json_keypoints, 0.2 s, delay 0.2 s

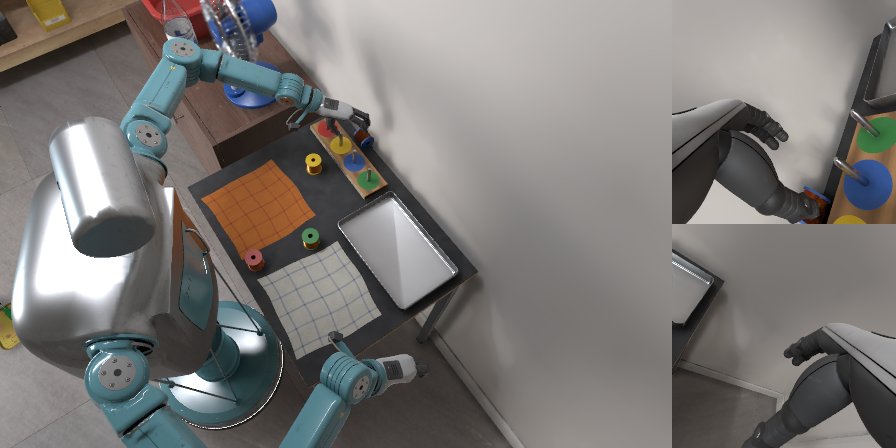R 542 -256 211, 0 0 -100, 99 10 0, 96, tips 15 -12 123, 21 106 124, 4 106 125. L 551 456 133, 37 0 -93, -90 25 -36, 73, tips 15 -3 125, 22 -91 125, 4 -91 126. Base. Camera 419 -421 1250, 4 46 -89, 99 -12 -2
{"right": {"points": [542.3, -256.1, 331.0, 484.7, -262.2, 211.0, 600.1, -250.4, 211.1], "thumb": [15.0, -12.0, 123.1], "index": [21.2, 105.6, 124.3], "middle": [4.0, 106.3, 125.3]}, "left": {"points": [506.8, 455.9, 245.0, 508.6, 467.1, 116.7, 592.8, 444.1, 149.9], "thumb": [15.1, -2.5, 124.7], "index": [21.5, -90.9, 125.3], "middle": [3.7, -91.0, 125.5]}, "base": [0.0, 0.0, 0.000]}

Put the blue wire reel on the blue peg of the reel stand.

{"left": {"points": [518.5, 464.2, 240.4, 526.4, 497.6, 116.1, 602.4, 448.9, 143.7], "thumb": [15.2, -1.9, 124.7], "index": [21.5, -91.4, 125.2], "middle": [3.7, -91.5, 125.5]}}
